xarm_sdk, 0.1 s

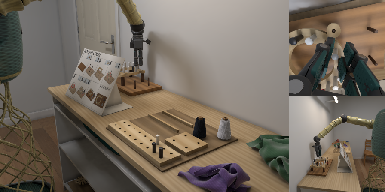R 848 156 161, 0 0 -100, -27 -96 0, 20. Base. Camera 237 -1443 521, 36 88 -33, 92 -38 -1
arm.set_servo_cartesian([848.2, 156.2, 160.6, -179.8, -0.1, -15.9])
arm.set_gripper_position(153)
base.move(0.0, 0.0, 0.0)

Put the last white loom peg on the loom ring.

arm.set_servo_cartesian([847.1, 150.2, 202.3, -179.8, -0.1, -15.9])
